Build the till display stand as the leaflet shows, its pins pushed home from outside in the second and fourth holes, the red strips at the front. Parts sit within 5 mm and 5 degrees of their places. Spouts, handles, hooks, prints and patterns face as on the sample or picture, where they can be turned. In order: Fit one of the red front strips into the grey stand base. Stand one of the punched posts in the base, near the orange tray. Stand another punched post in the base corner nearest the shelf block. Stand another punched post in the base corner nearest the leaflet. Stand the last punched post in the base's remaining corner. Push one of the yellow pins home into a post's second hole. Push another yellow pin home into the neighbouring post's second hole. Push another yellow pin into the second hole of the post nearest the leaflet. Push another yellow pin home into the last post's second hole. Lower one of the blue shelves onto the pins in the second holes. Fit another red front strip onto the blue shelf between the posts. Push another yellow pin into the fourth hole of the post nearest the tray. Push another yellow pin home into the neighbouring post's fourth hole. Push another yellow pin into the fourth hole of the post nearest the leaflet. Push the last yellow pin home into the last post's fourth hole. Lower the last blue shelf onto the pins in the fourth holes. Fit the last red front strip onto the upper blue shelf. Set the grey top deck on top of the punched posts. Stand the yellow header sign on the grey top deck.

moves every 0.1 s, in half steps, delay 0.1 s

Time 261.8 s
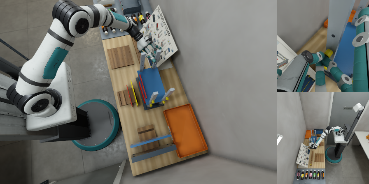C571 R532689377565550443431570483000t500491646i601467639m502505646r490501650l397466637e443591351

R491498516m506507500r498509498l492497493
R494498510m503504500r499509498
Rt500499500i504498497
Ri504498496
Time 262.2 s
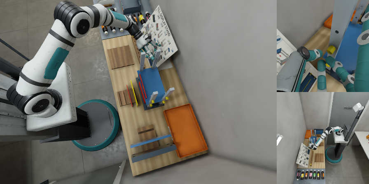C571 R531689380565550442431570483012t500485646i608465633m509511647r490509647l387463629e443593352

Rt500501500i504499496m499500500r501501500
Rm499499500
Rt500504500m497496500r503497500
R499496494t500504500
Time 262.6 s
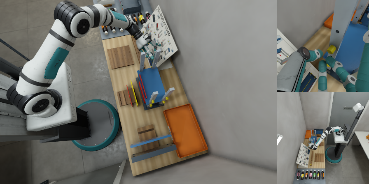C571 R531689380565550443431570483012t500486646i612464629m508511647r491511646l387463629e443593353

R500496491t500505500m496496500r503496500
R502498487t500505500m496495501r504496500
R501500481t500505500m495494502r504495501
R503498476r505495502
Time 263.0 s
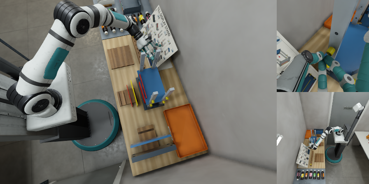C571 R532689378565550443431570483002t500492647i613464629m506507649r493507648l387463629e443592352

R505498472t500507496i498500502m493491496r507493495l502501502
R507500467t500505497i494502505m497495497r508496494l506502505
R507500471t500505497m500496498r508497494l506502505
R505498479t500504497i495501504m502496499
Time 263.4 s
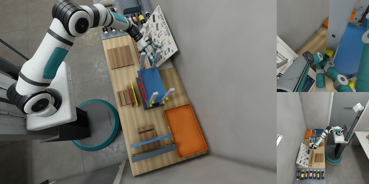C571 R532689376565550443431570483001t500492647i609465632m498504648r487505650l391464632e443590350

R497496499t500502498i500500501m504499501r509499496l500500501
R493496517t500497499i503499497m508503501r506502497l496499497
R492496523t500494500i505498495m510506499r503504497l495498495
R491496521m510507500r500503498l496499496
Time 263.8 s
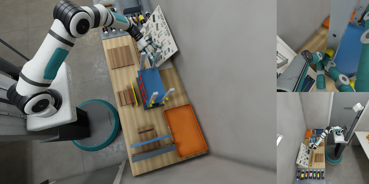C571 R532689377565550443431570483003t500491646i609465633m503505649r489507648l391464632e443591351

Rm506506499r500503499
Rm503502499r501502500
R499498498i501500500m500500499
hold
